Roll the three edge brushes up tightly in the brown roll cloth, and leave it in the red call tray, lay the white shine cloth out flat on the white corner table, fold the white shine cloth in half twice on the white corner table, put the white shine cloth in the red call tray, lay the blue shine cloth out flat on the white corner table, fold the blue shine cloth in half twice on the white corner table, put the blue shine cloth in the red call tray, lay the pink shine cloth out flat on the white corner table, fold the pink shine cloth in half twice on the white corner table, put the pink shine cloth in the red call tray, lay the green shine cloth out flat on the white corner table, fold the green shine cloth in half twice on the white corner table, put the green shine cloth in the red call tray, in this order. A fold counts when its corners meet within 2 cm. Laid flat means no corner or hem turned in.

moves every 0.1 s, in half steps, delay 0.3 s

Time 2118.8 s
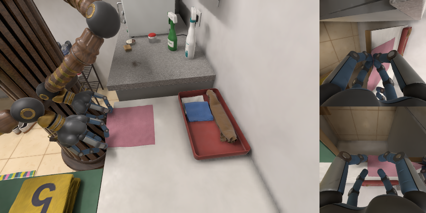C547 R430642329555583507550461577052t500464679i536500679m500536678r464500678e309571261 L428644375579561508536444575003t500513675i511499674m500490674r490502674e453538385

R493508515503500486500e464508523
Re485502509
R498500504
hold
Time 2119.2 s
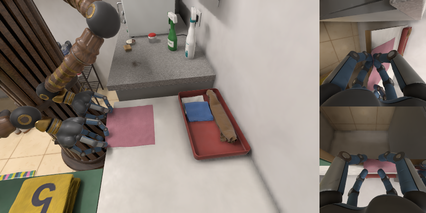C547 R429646332569572508543451576053t500464679i537500679m500536678r464500678e298573267 L428644375579561508536444575003t500513675i511499674m500490674r490502674e453537385

hold
hold
R500500504t500494500i505500500m500506501r494500501e509494491
R500502506t500489500i511500500m500512501r489500501e515492487
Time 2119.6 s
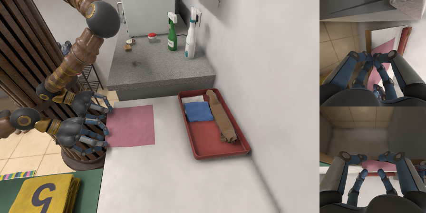C547 R429646332569571509542450576053t500464679i537500679m500536678r464500678e297573268 L428644375579561508536444575003t500513675i511499674m500490674r490502674e453538385

R501502508t500488500i512500500m500513500r488500500e517492487
R503502508e517494489
R503504510500500498500e519496490
R503504512r498500500e521496488
